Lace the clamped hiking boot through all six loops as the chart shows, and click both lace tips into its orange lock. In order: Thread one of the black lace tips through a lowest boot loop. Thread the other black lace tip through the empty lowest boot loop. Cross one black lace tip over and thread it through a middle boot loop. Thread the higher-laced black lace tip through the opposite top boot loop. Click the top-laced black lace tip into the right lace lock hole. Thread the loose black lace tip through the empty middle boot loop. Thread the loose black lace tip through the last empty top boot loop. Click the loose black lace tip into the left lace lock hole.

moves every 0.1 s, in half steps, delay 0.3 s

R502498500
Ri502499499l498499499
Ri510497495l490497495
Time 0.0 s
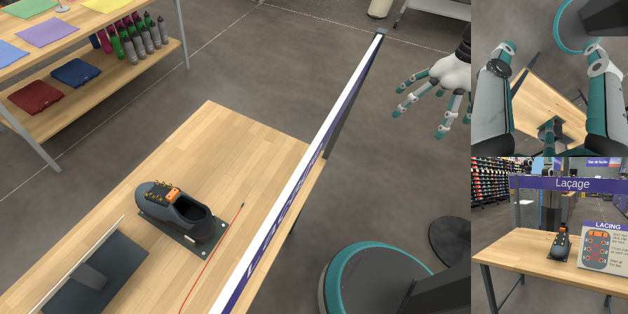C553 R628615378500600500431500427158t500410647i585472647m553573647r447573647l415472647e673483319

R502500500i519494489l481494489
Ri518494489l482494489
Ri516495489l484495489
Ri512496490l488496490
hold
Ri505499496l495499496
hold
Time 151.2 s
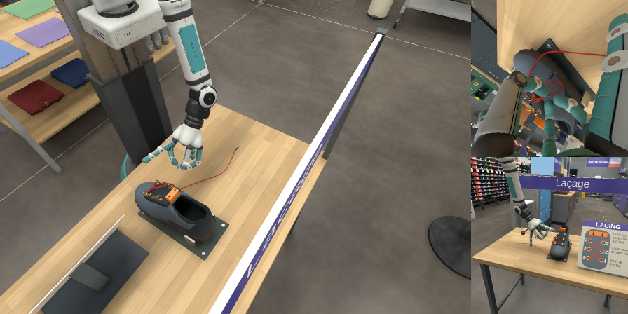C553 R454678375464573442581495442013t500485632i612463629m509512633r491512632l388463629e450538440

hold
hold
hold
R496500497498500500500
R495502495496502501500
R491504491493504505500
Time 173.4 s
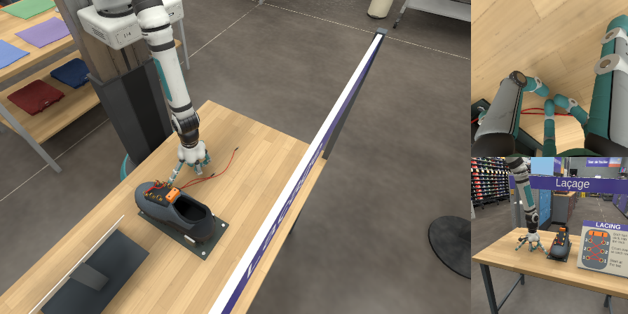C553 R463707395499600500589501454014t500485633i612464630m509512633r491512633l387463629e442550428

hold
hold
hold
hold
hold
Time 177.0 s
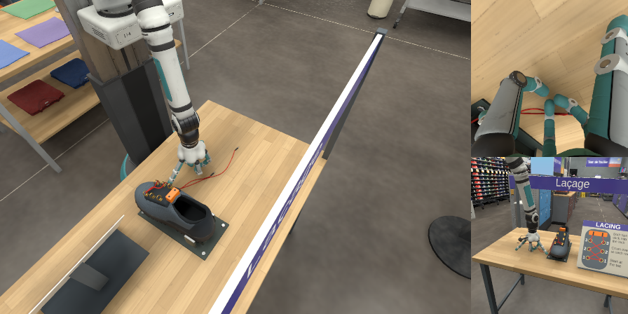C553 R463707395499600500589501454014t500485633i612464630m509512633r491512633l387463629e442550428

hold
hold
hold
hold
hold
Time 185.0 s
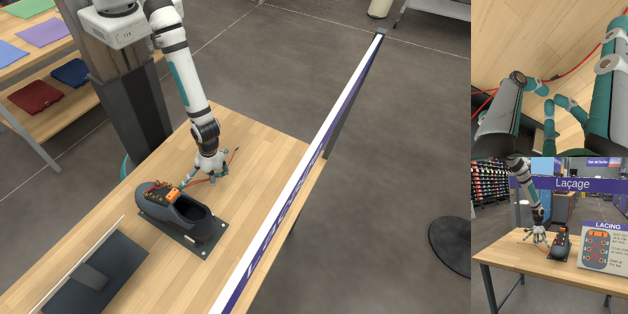C553 R480701382500600500572500431014t500485633i612464630m509512633r491512633l387463629e446554428

hold
hold
hold
hold
hold
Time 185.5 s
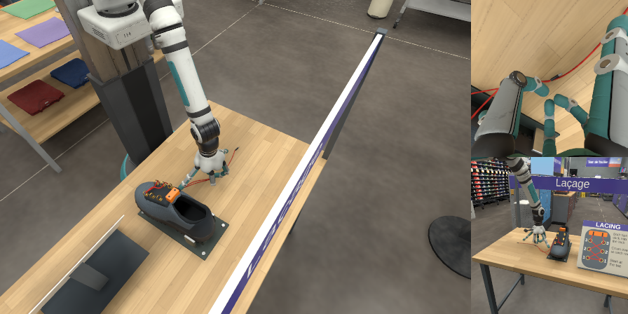C553 R480701382500600500572500431014t500485633i612464630m509512633r491512633l387463629e446554429

hold
hold
hold
hold
hold
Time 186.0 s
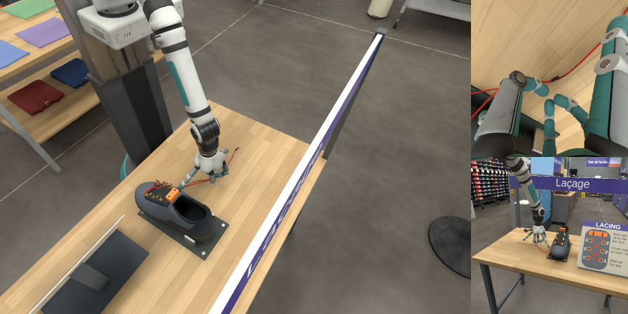C553 R480701382500600500572500431014t500485633i612464630m509512633r491512633l387463629e446554429

hold
hold
hold
hold
hold
hold
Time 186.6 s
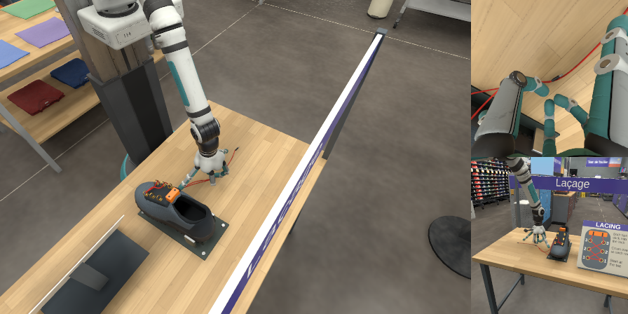C553 R480701382500600500572500431014t500485633i612464630m509512633r491512633l387463629e446554429

hold
hold
hold
hold
hold
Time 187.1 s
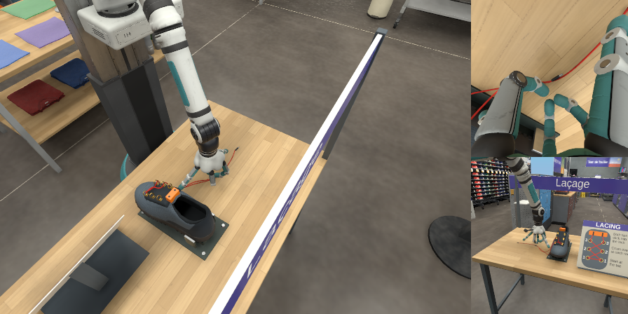C553 R480701382500600500572500431014t500485633i612464630m509512633r491512633l387463629e446554429

hold
hold
hold
hold
hold
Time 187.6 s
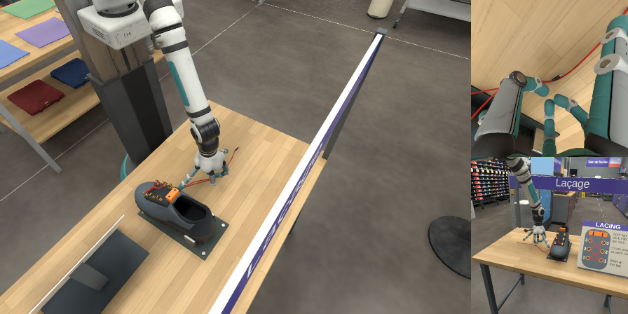C553 R480701382500600500572500431014t500485633i612464630m509512633r491512633l387463629e446554429

hold
hold
hold
hold
hold
hold
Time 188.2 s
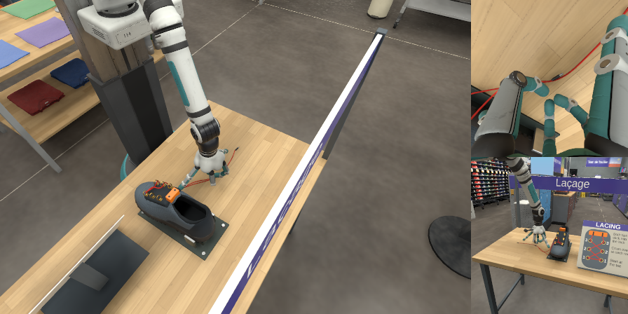C553 R480701382500600500572500431014t500485633i612464630m509512633r491512633l387463629e446554429

hold
hold
hold
hold
hold
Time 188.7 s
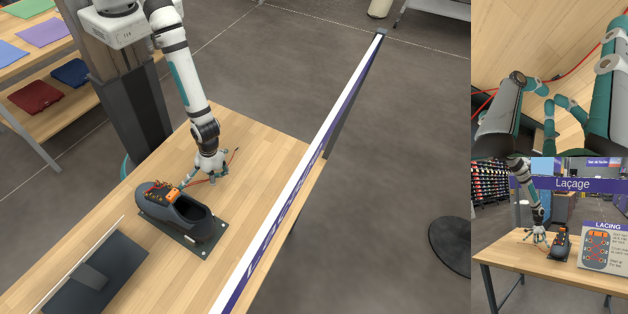C553 R480701382500600500572500431014t500485633i612464630m509512633r491512633l387463629e446554429

hold
hold
hold
hold
hold
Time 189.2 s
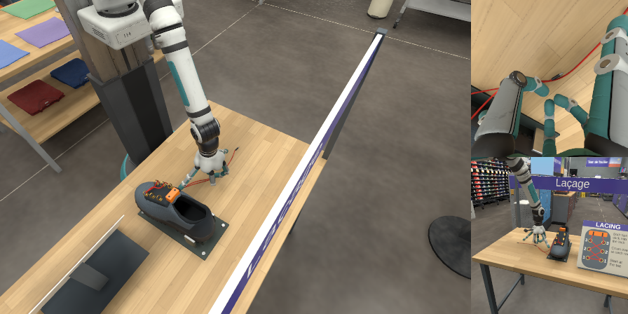C553 R480701382500600500572500431014t500485633i612464630m509512633r491512633l387463629e446554429

hold
hold
hold
hold
hold
hold
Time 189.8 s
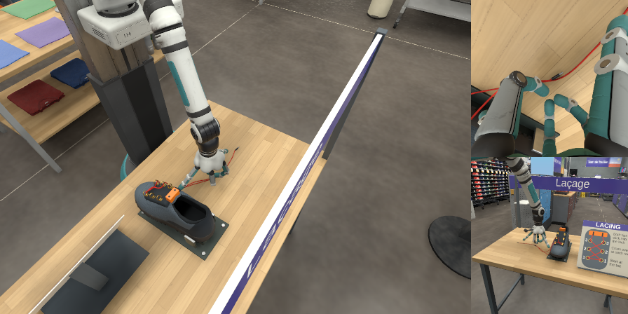C553 R480701382500600500572500431014t500485633i612464630m509512633r491512633l387463629e446554429

hold
hold
hold
hold
hold
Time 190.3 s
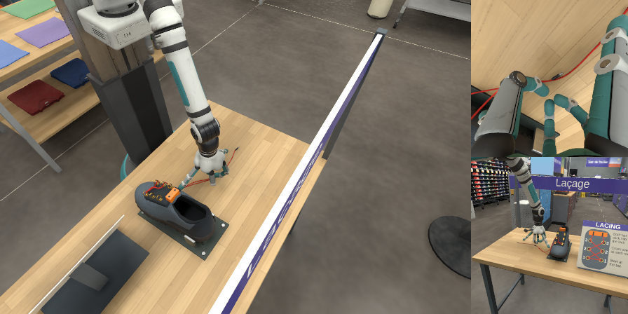C553 R480701382500600500572500431014t500485633i612464630m509512633r491512633l387463629e446554429

hold
hold
hold
hold
hold
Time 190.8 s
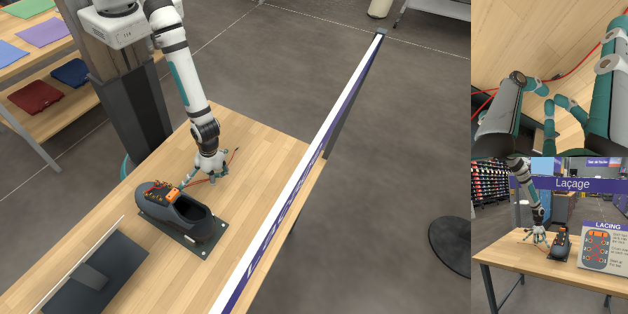C553 R480701382500600500572500431014t500485633i612464630m509512633r491512633l387463629e446554429

hold
hold
hold
hold
hold
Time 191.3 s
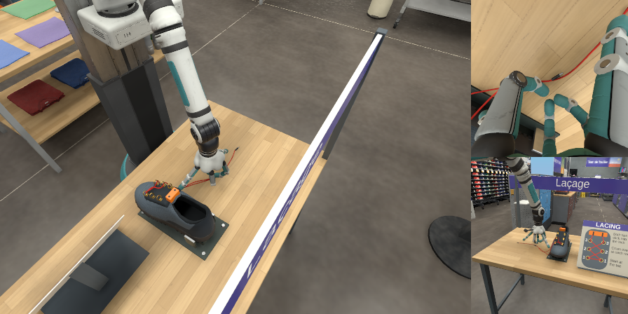C553 R480701382500600500572500431014t500485633i612464630m509512633r491512633l387463629e446554429

hold
hold
hold
hold
hold
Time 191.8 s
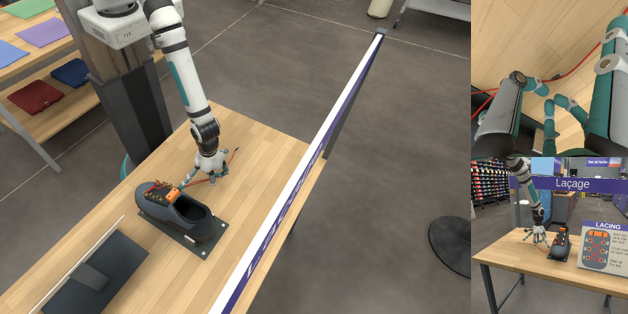C553 R480701382500600500572500431014t500485633i612464630m509512633r491512633l387463629e446554429

hold
hold
hold
hold
hold
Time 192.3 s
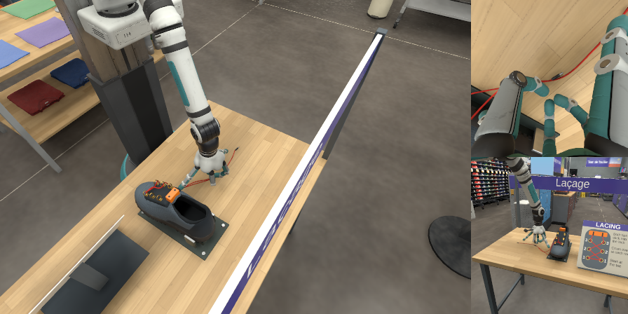C553 R480701382500600500572500431014t500485633i612464630m509512633r491512633l387463629e446554429

hold
hold
hold
hold
hold
hold
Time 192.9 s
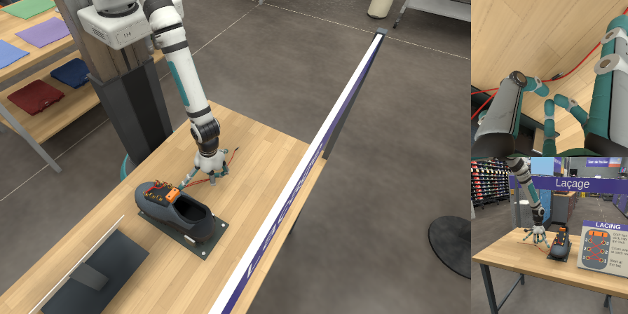C553 R480701382500600500572500431014t500485633i612464630m509512633r491512633l387463629e446554429

hold
hold
hold
hold
hold
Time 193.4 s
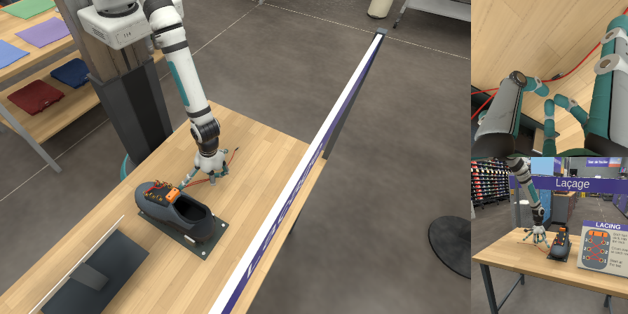C553 R480701382500600500572500431014t500485633i612464630m509512633r491512633l387463629e446554429

hold
hold
hold
hold
hold
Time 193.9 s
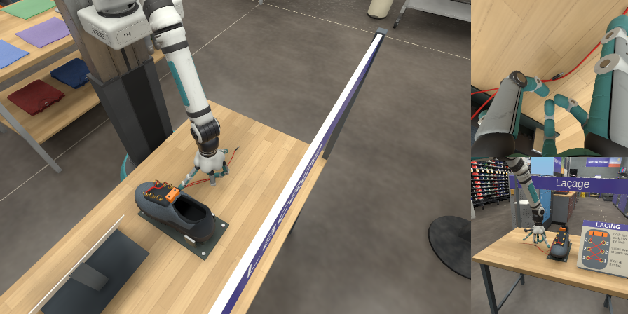C553 R480701382500600500572500431014t500485633i612464630m509512633r491512633l387463629e446554429

hold
hold
hold
hold
hold
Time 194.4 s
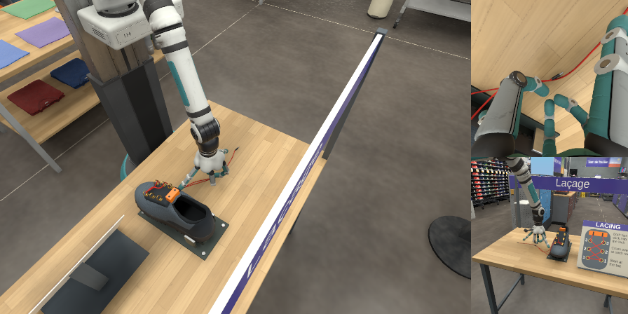C553 R480701382500600500572500431014t500485633i612464630m509512633r491512633l387463629e446554429

hold
hold
hold
hold
hold
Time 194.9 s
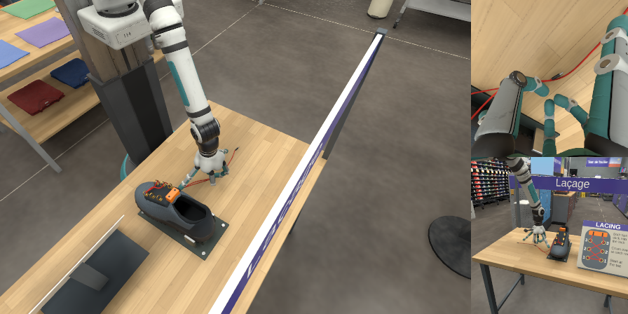C553 R480701382500600500572500431014t500485633i612464630m509512633r491512633l387463629e446554429

hold
hold
R501502508500498500500
R505504517500496500500
R513510530500494500500
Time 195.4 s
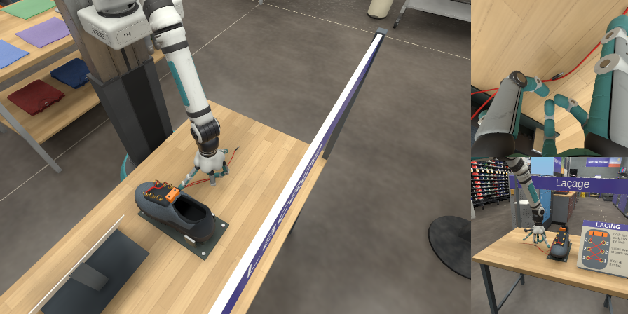C553 R480701382500600500572500431014t500485633i612464630m509512633r491512633l387463629e446554429

R520512542500492500500
R521514548500490500500
R520516544498492500500
R513520530498494500500
R506524513
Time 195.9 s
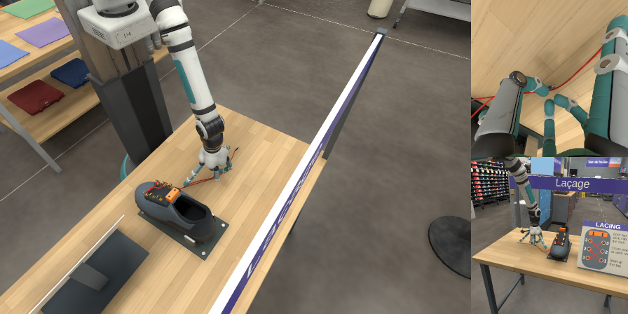C553 R483704389500600500576500435014t500485633i612464630m509512633r491512633l387463629e449555431

R499518494
R495508479
R488500472
R484498473
R481498477
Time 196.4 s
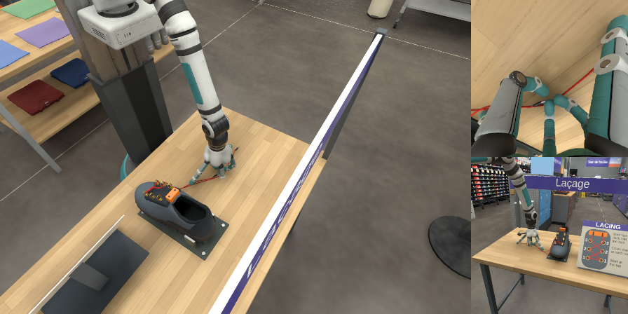C553 R486709393500600499578500438014t500485633i612464630m509512633r491512633l387463629e452558432

R483498481
R486498486
R487498490
hold
R496498499
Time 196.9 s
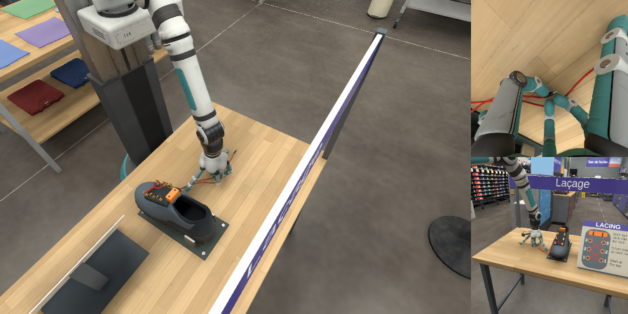C553 R482709386500600500578500438014t500485633i612464630m509512633r491512633l387463629e449560429

hold
hold
R498498498
R496496497
hold
hold
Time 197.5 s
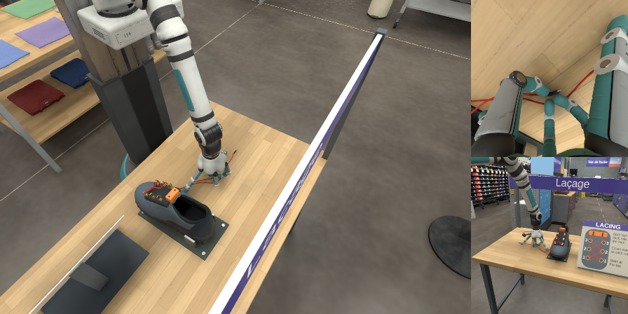C553 R481709385500600500578500438014t500485633i612464630m509512633r491512633l387463629e448560429

hold
Rt500504500i501500499m498497500r502497500
Rt500505500m497496500r503496500
Rt500505500m497496500r503496500
Rt500505500m497496500r503496500
Rt500505500m496495500r504496500
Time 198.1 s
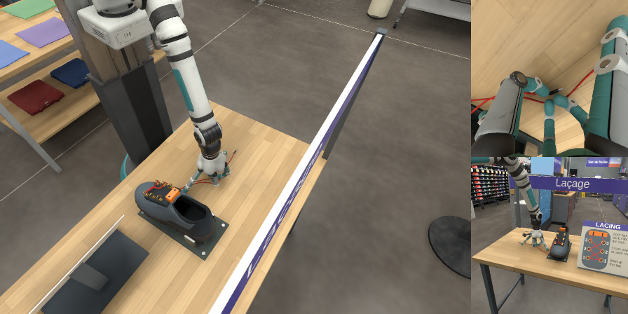C553 R481709385500600500578500438011t500487633i611464631m508511633r492511633l387463629e448560429

Rt500505500m496495501r504495501
Rt500501498m498498497r502499498
Rt500505496i501500499m496495495r504496496l502500501
Ri498501502m495495495l504501504
Rt500506497i496501503l506502505
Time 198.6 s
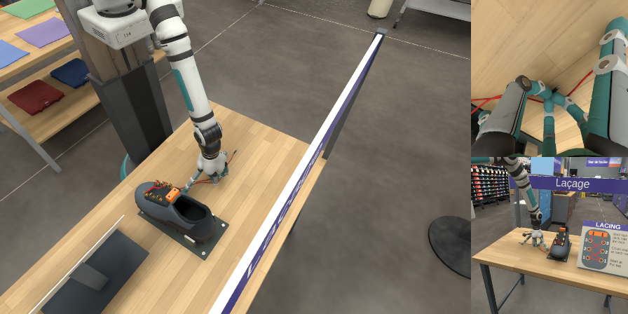C553 R481709385500600500578500438002t500492635i610464631m506507636r494506635l387463629e448560429

R498498500i496501503l506502505
Rl506502505
Ri495501503l506502505
Ri495502504l506502504
Ri494502504l503501502
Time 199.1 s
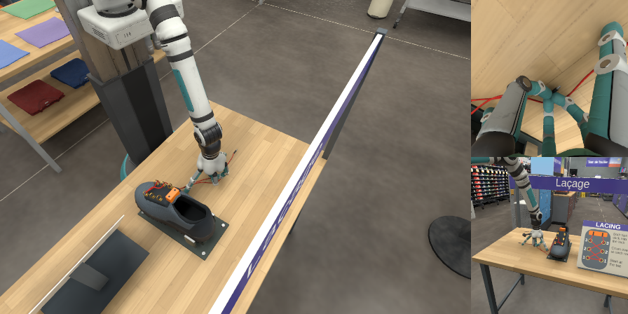C553 R481709385500600500578500438001t500493634i606466635m506508635r494505634l394465635e448560428

hold
Rl503501502
R498496500
R496490499i496501502
R496480501500500500500
R494466501l502501501
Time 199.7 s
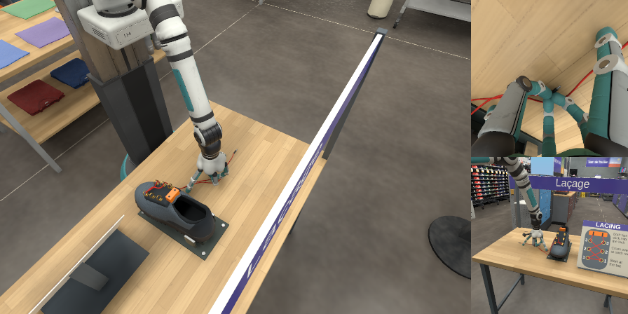C553 R481709385500600500578500438001t500493634i601467638m506508636r494505634l398467638e448560428

R492452499
R490442498
R490444498
R492450499
R492464499
